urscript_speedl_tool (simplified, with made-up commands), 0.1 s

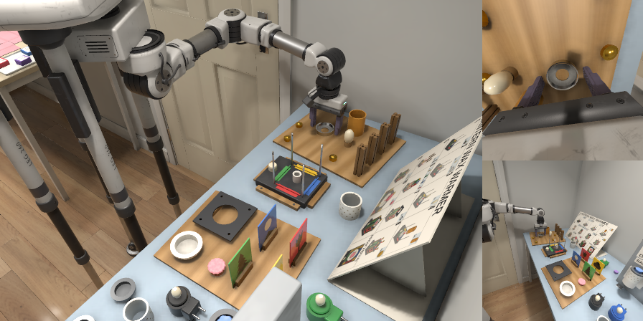R 209 729 955, 0 100 0, -78 0 62, 76. Base. Camera 754, -6 66 75, 100 8 0

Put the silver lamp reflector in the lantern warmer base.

speedl(in_tool([0.000, 0.000, 0.000, 0.00, 0.00, 0.00]), a=5)
rq_move(172)
set_base([0.000, 0.000, 0.00])
